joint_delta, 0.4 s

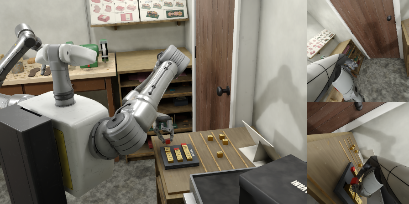R joints 114 15 -115 90 -84 100 -61, 503 -60 79, -25 -49 -84, 74 -65 16, 7, tips 16 35 134, 17 67 135, 7 49 68, -11 47 60. L joints -16 82 64 124 95 -100 25, 380 559 337, 0 0 -100, -100 0 0, 104, tips 9 10 133, 25 -112 135, 6 -113 135, -11 -113 131. Torso joints 686. Camera -526 -882 823, 70 60 -39, 64 -77 -5

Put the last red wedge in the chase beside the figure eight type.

R507485487489528490510493t502521493i504479493m500500500r500499500 L500501501499501500500500 T499
